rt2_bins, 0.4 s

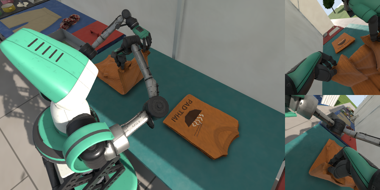R 399 181 240, 0 -2 -100, -23 97 -2, 1, tips 14 34 124, 21 50 126, 3 50 126, -13 49 122, -28 49 109. L 598 235 239, 5 -20 -98, -24 95 -21, 1, tips 18 -42 123, 29 -57 125, 4 -58 126, -12 -54 122, -27 -54 109. Base. Camera 102 -537 902, 32 55 -77, 83 -56 -5

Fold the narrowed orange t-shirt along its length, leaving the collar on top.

0 120 157 156 130 126 128 255 128 128 128 128 128 128 128 128 128 128 128 128 128 128 128 122 157 155 121 125 128 255 128 128 128 128 128 128 128 128 128 128 128 128 128 128 128 128 128 128
